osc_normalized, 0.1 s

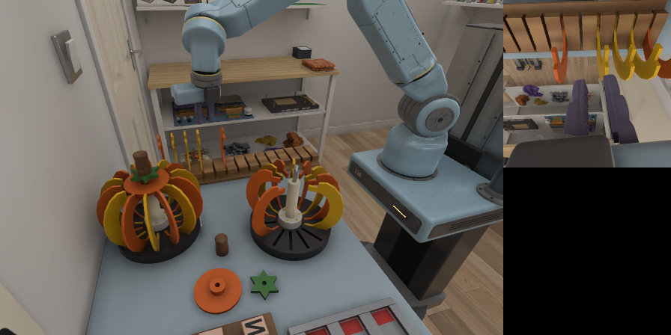R 632 -105 1042, 4 -14 -99, 98 19 1, 16. Camera 705 519 1311, -24 -79 -56, -96 28 1

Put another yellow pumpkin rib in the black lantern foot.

[0.034, -0.081, -0.030, 0.005, 0.000, -0.083, 0.56]
